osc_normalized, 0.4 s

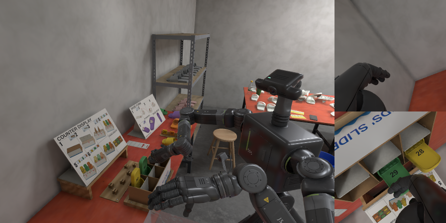R 487 -289 213, 24 -94 -25, 72 35 -59, 76, tips 15 1 124, 23 92 125, 6 93 125, -10 40 66, -22 40 59. L 532 256 425, 57 -6 -82, -82 9 -57, 96, tips 15 12 123, 21 -106 124, 4 -106 125, -13 -107 122, -28 -104 102. Base. Camera 619 619 867, -19 -90 -40, -98 20 2

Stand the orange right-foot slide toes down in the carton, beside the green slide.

[-0.164, -0.318, 0.010, 0.063, 0.569, -0.123, -0.60, 0.000, 0.000, 0.000, 0.000, 0.000, 0.000, 0.000, 0.000, 0.000, 0.000, 0.000, 0.000, 0.000, 0.000, 0.000, -0.001, -0.005, 0.002, 0.000, 0.000, 0.000, -1.00, 0.000, 0.000, 0.000, 0.000, 0.000, 0.000, 0.000, 0.000, 0.000, 0.000, 0.000, 0.000, 0.000, 0.000, 0.000, 0.000, 0.000, 0.000]
